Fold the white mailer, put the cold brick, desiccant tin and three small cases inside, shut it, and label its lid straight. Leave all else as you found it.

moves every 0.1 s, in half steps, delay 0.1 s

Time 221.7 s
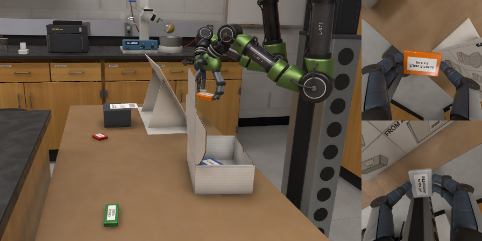C516 R523580644500600500521500598040t500471645i512528646m488528646e607549645 L527570576494599491419500559070t500544645i512457647m488457647e613551538

B502565528
B502562527
B502557524
B502550521
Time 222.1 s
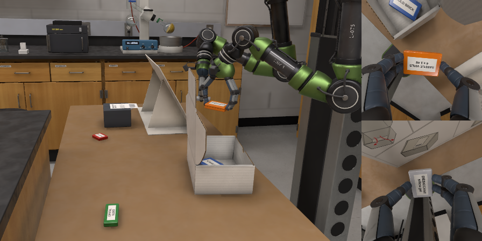C516 R525579608500600500513500599040t500471645i512528646m488528646e608549615 L535570540495599491415500552070t500544645i512457647m488457647e623551510

B502543518
B502535515
B501526511
B501516507
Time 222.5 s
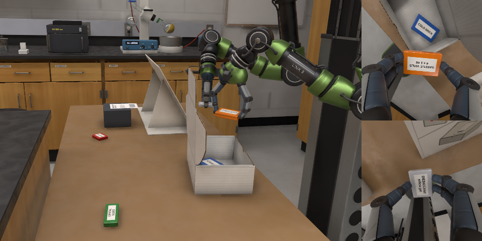C516 R527579586500600500508500600040t500471645i512528646m488528646e610549596 L541570519495599491412500548070t500544645i512457647m488457647e632551491

B501507504
B506508506
B514518512
B521528517
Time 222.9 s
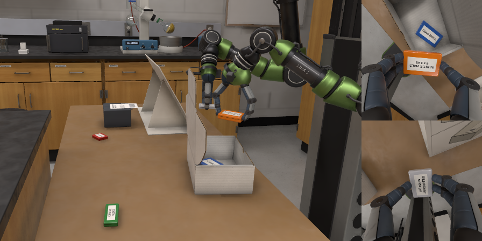C516 R527580580500600499506501600040t500471645i512528646m488528646e610549590 L541569514495599490411500546070t500544645i512457647m488457647e633551486

B521530517
B515522513
hold
hold
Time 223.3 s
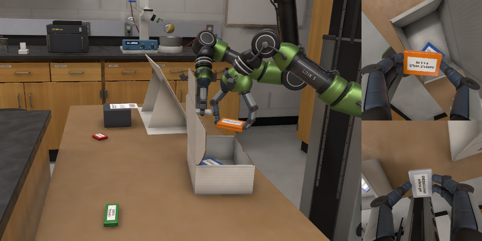C516 R521579559500600501501499600040t500471645i512528646m488528646e605549576 L539570493496600492409500542070t500544645i512457647m488457647e633551473

hold
hold
hold
hold
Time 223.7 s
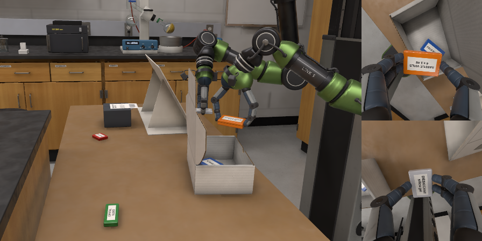C516 R522580564500600499501501600040t500471645i512528646m488528646e605549576 L540569498495599490409500542070t500544645i512457647m488457647e633551473

hold
hold
hold
hold
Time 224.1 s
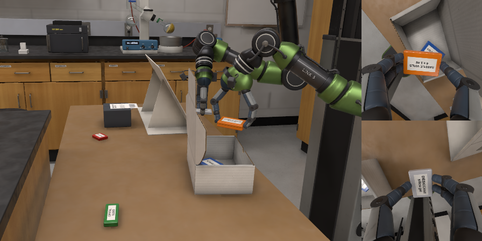C516 R522579562500600500501500600040t500471645i512528646m488528646e604549576 L539570496496599491409500542070t500544645i512457647m488457647e633551473

hold
hold
L488512482
L475524464500502500500
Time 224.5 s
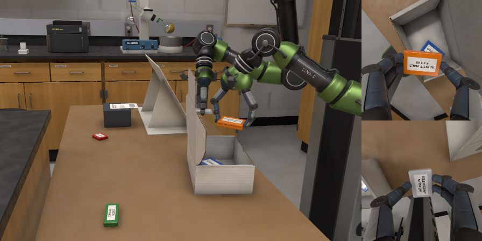C516 R522580563500600500501500600040t500471645i512528646m488528646e604549576 L539570497496599490409500542070t500544645i512457647m488457647e633551473

L455542436
L445554418500502500500
L452562422
L467568441
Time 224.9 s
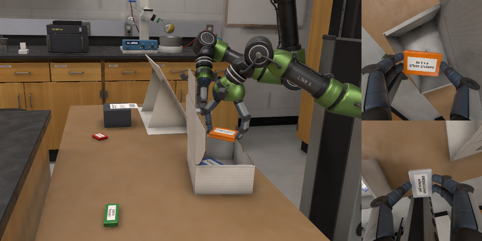C516 R522580563500600500501500600040t500471645i512528646m488528646e604549576 L532577486496599491410501543070t500544645i512457647m488457647e631551475

L483576466
L494584485
L500594496
L502598499
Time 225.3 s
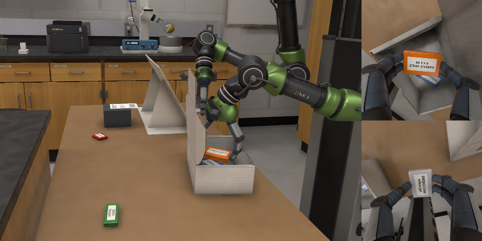C516 R522580563500600500501500600040t500471645i512528646m488528646e604549576 L529590480496599491410501543070t500544645i512457647m488457647e631551475

L503586501
L503568501
L503550501
L503538501
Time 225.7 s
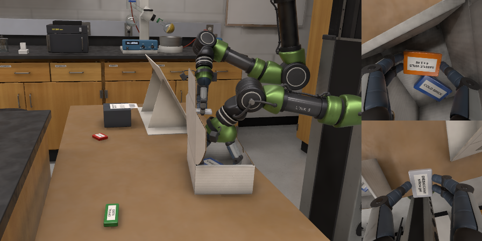C516 R522580563500600500501500600040t500471645i512528646m488528646e604549576 L529604481496599490410500543070t500544645i512457647m488457647e633551475

L503524501
hold
L502504499
hold
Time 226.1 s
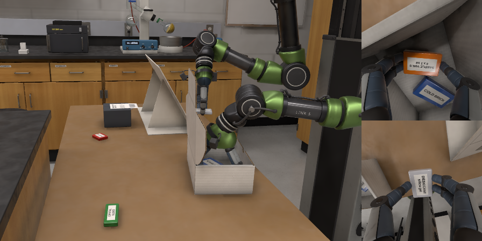C516 R522579563500600500501500600040t500471645i512528646m488528646e604549576 L529607481496599490410500543070t500544645i512457647m488457647e633551475

hold
L500500500
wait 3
Lt500490499i500508499m500508499
Lt500498500i500501500m500501500
Lt500501500i500499500m500499500
Lt500503500i500498500m500498500
Lt500503500i500497500m500496500
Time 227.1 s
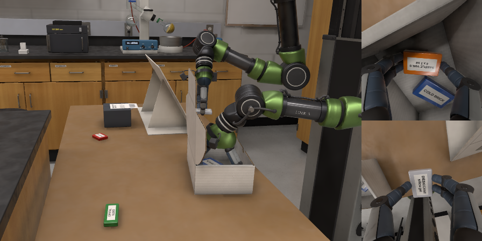C516 R522580563500600500501500600040t500471645i512528646m488528646e604549576 L529607481496599490410501543073t500546645i512456646m488456647e633551475

Lt500506500i500494500m500493500
Lt500506500i500494500m500491500
Li500495500m500491500
Lt500502500m500493500
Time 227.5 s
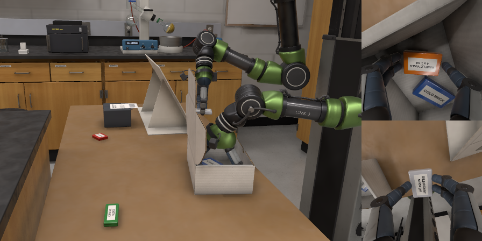C516 R522580563500600500501500600040t500471645i512528646m488528646e604549576 L529607481496599490410500543084t500552645i512450647m488450647e633551475

Lm500495500
R505498493
R510496474500498500500 L503498501
R519494448501494497500 L503490501m500500499
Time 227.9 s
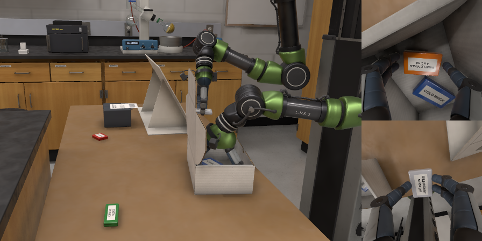C516 R522579562500600500501500600040t500471645i512528646m488528646e604549576 L529607481496599490410500543089t500553645i512449647m488445647e633551475

R527492416503488496500 L503470501m500501500
R534488392503484496500 L502442499m500503500
R536488375503482501500 L502406499m500503500
R536488368502480503500 L503380496
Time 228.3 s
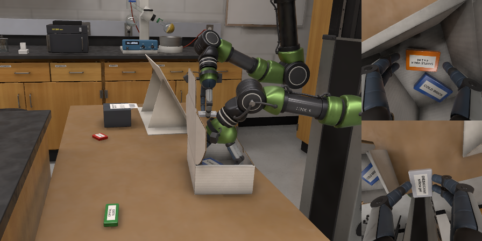C516 R526578548502600502495498600040t500471645i512528646m488528646e605548581 L529602481496599490410500543088t500553645i512449647m488446647e633551475

R536490363499478507500 L507370487
R533494362497476511500 L518384467502496499500
R528500361495474512500 L535420432502492499500
R523506361494474510500 L546458399502488499500
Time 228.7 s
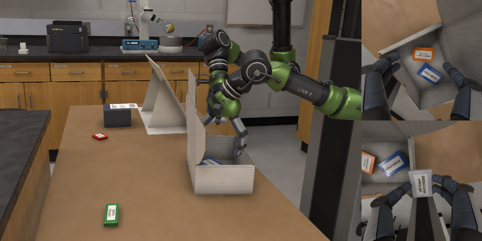C516 R531577526497600503482496598040t500471645i512528646m488528646e598549587 L530582477495599491409500542087t500553645i512449647m488448646e631551476

R519512361495476503500 L554484379502486499500
R516520372495480496500 L550498367502484499500
R511532400497486490500 L536506363502484499500
R506546433499490489500 L517512362502482499500
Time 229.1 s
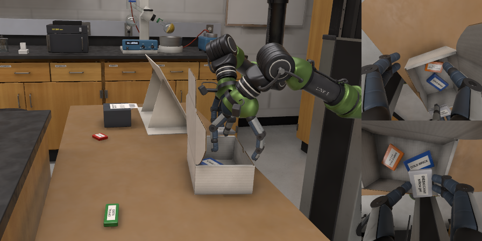C516 R534580504495600501470498595040t500471645i512528646m488528646e587551583 L538579458496600492406499535087t500553645i512449647m488448646e635551478

R504562466 L492516367502482499500
R501574486 L463518376502480499500
R501584497 L432520391502478499500
R501582502497500499500 L404520414502478499500
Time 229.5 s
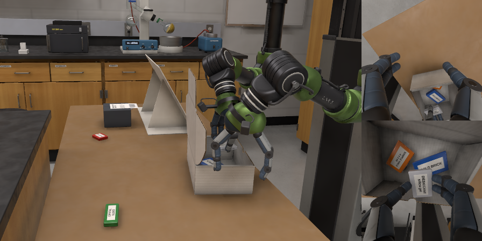C516 R534590498500600501467499594040t500471645i512528646m488528646e583551579 L536582436498600494403499525087t500553645i512449647m488448646e628551477

R501570502 L382518444502478499500
R501552502 L369518470502478499500
R501540502 L361518488503478501500
R502528503 L358518499503478501500
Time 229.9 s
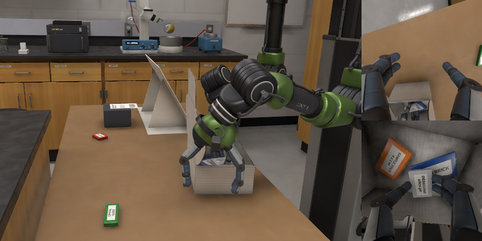C516 R534601498500600500467500594040t500471645i512528646m488528646e584551580 L517585426500600496401500512087t500553645i512449647m488448646e611550468

R503518501 L357518511503480501500
R503508501 L359518522503484501500
L360520528503486501500
L360520532502486503500
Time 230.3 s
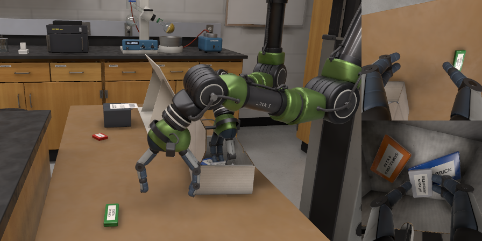C516 R534604498500600500467500594040t500471645i512528646m488528646e584551581 L493589427501600498400501501087t500553645i512449647m488448646e592545462

L360520532502488503500
L371518531502488503500
L394516527501490502500
L423510522
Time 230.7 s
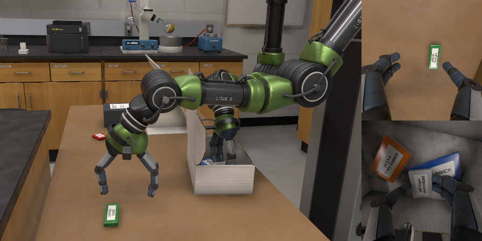C516 R534604498500600500467500594040t500471645i512528646m488528646e584551581 L471593432501600500400501494087t500553645i512449647m488448646e573534459

L457506513501496502500
hold
hold
L499498503
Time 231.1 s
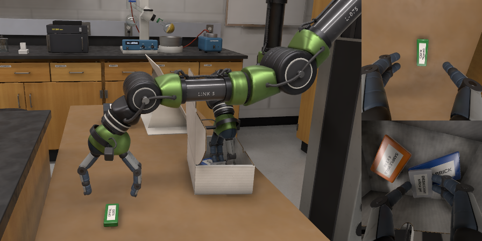C516 R534604498500600500467500594040t500471645i512528646m488528646e584551581 L464594434500600500400500491087t500553645i512449647m488448646e564527458

hold
R501498502 L501498502
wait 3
R502500499t500513497i500489497m500488497 L503502501t500499500i500501500m500502500
Rt500506499i500495499m500494499 L503520501500498500500t500495500i500505500m500506500
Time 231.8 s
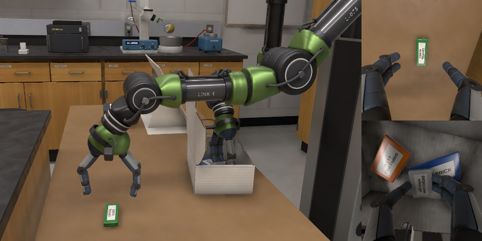C516 R534604498500600500467500594040t500471645i512528646m488528646e584551581 L463594434500600500400500491087t500553645i512449647m488448646e564527459

Rt500499500i500500501m500501500 L503542498500496500500
Rt500498500i500502500m500502500 L503556498t500495500i500505500m500506500
R501496502t500498500i500503500m500503500 L503560498t500495500i500505500m500506500
R501478502t500497500i500504500m500504500 L502556499500498500500t500495500i500505500m500506500
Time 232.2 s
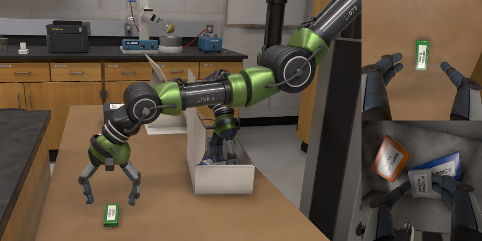C516 R534604498500600500467500594044t500468645i512529646m488529646e584551581 L464601433500600500401500490077t500548645i512454646m488454646e563526458

R501452502t500492500i500509500m500508500 L503550501t500495500i500505500m500505500
R503414501t500484500i500516500m500516500 L503532501t500495500i500505500m500505500
R502386503501498502500t500480500i500521500m500520500 Lt500495500i500505500m500505500
R504380511499488507500i500516500m500516500 Lt500495500i500505500m500505500
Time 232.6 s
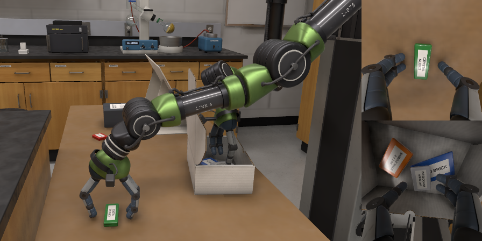C516 R534595498500600500467500594065t500458646i512540647m488540646e584551580 L464608433501600501401501489065t500542645i512459646m488460646e559523457

R505390522500474516500 Lt500495500i500505500m500505500
R507418537501456527500 Lt500495500i500505500m500505500
R508446551502442536500 Lt500495500i500505500m500505500
R507466558502432540500 Lt500495500i500505500m500505500
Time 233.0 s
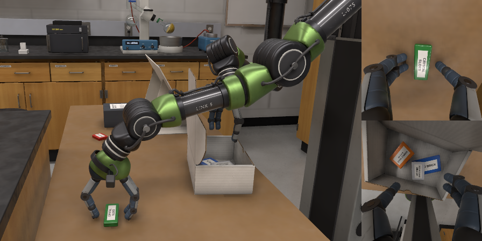C516 R535578502489599499452496588089t500446646i512552647m488552646e584551580 L464608433500600500401500489055t500536645i512463646m488466646e559522457

R505476559503428542500 Lt500495500i500505500m500505500
R503480558506426543500 Lt500495500i500505500m500505500
R501484559508426544500 Lt500495500i500505500m500505500
R498488558510426543500 Lt500495500i500505500m500505500
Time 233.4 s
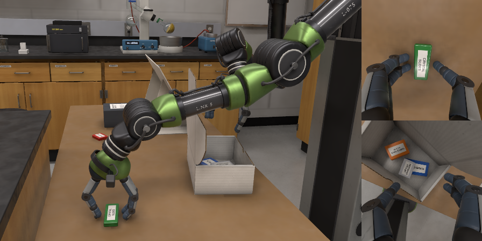C516 R535574511468594491424480561089t500446646i512553647m488552646e590551587 L464608433500600500401500489045t500531645i512468646m488471646e559522457

R496492559513426541500 Lt500495500i500505500m500505500
R495500560518426540500 Lt500495500i500505500m500504500
R493506561521426538500 Lt500495500i500505500m500504500
R491512562527426536500 Lt500495500i500505500m500504500
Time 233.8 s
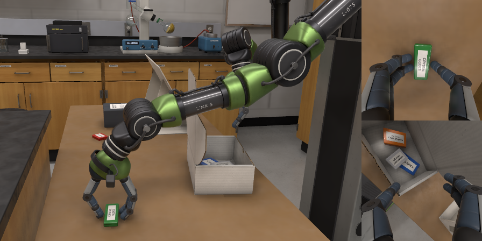C516 R533573521452586480413457524089t500446646i512553647m488552646e597548595 L463608433500600500401500489035t500526645i512473646m488477646e559522457

R490516560530426534500 Lt500495500i500504500m500504500
R488522561534426532500 Lt500501500i500504500m500499500
R486524558535426531500 Lt500501500i500505500m500499500
R486522556538426527500 Lt500497499i500501499m500502499
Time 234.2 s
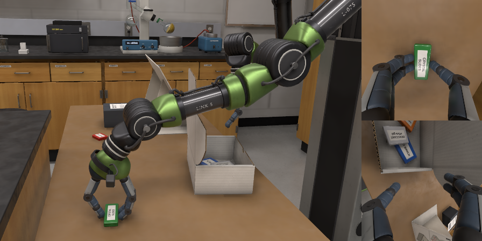C516 R531576531446579472422440480089t500446646i512553647m488552646e605545601 L463608433500600500401500489030t500524646i512477647m488478647e559522457

R485520552540428526500 Lt500491497i500504498m500507498
R485516547542428522500 Lt500484495i500508497m500511497
R485510543542428522500 L503498501t500484495i500511497m500512497
R484504541545428519500 L503486501
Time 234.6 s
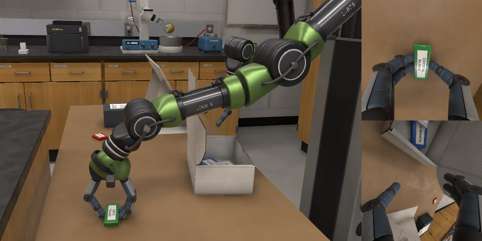C516 R528579539448579467449440439089t500446646i512553647m488552646e610543604 L464609433500600500401500489027t500522645i512477646m488478646e559522457

R485502538545428516500 L503472501
R484498537547428515500 L500452500m500513496
R482496538548428512500 L502438499t500487496
R480494538551430510500 L503440501
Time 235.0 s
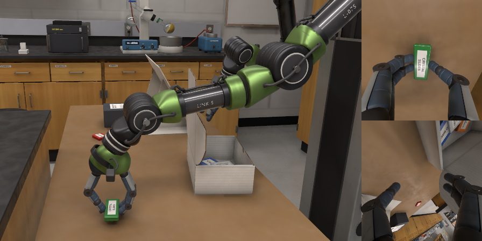C516 R525579545454582467486456411089t500446646i512553647m488552646e612542604 L464604433500600500401500489027t500522645i512477646m488478647e561524458

R479494541554432507500 L503450501
R478494542555434504500 L503470501
R477496545557436500500
R471500546559436495500
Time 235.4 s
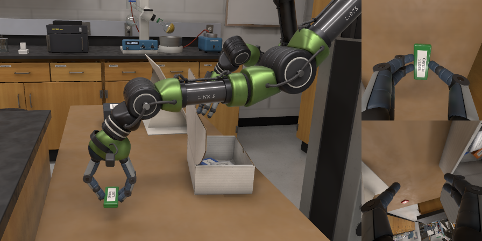C516 R522579552463590476524484404089t500446646i512553647m488552646e612543603 L464597433500600500401500489027t500522645i512477646m488478646e563527458

R462506546558438488500
R433516540557444482500
R402526534552454478500
R377532525540470478500
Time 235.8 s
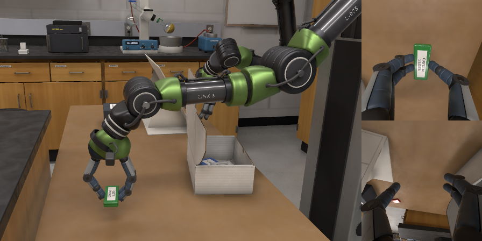C516 R514581560475597495555510417089t500446646i512553647m488552646e609545597 L464596433500600500401500489027t500522645i512477646m488478646e563527458

R361532518529486482500
R355532512518500488500
R355532507512508493500
R355530503506512499500
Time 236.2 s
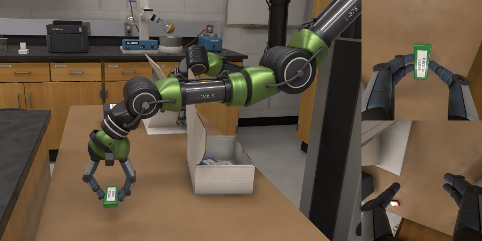C516 R491586563485598510563517425089t500446646i512553647m488552646e591551582 L463596433500600500401500489027t500522645i512477646m488478646e563527458

R354528501504512500500
R353522499501508497500
R351516500500502496500
R351508503497494490500
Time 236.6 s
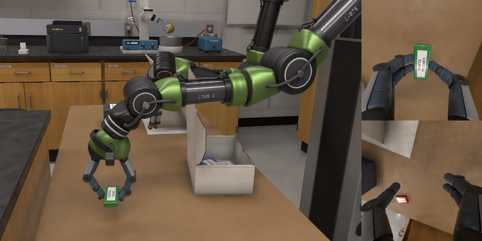C516 R467591563488598513560518422089t500446646i512553647m488552646e568550572 L464596433500600500401500489027t500522645i512477646m488478646e563527458

R351504508495488487500
R351502512489486485500
R357504515485486485500
R380504514481490490500
